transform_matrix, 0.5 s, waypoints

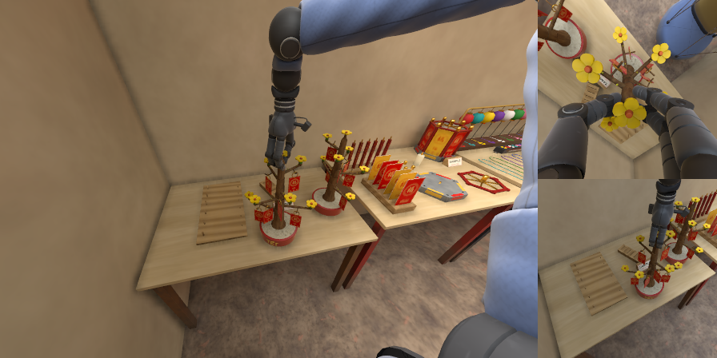R 658 -178 395, 0 0 -100, -69 73 0, 14, tips 0 -20 176, 15 18 178, -15 15 178. Base. Head -12 37. Camera 141 -23 726, 78 -17 -60, -21 -98 0
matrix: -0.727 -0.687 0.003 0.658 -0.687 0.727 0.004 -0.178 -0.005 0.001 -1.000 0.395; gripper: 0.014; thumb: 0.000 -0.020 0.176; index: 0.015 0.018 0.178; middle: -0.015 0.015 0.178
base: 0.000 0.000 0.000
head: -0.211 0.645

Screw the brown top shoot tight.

matrix: -0.978 0.209 0.003 0.656 0.209 0.978 0.001 -0.180 -0.002 0.002 -1.000 0.395; gripper: 0.000; thumb: 0.000 -0.010 0.173; index: 0.015 0.010 0.176; middle: -0.015 0.009 0.175
base: 0.000 0.000 -0.001
head: -0.209 0.645
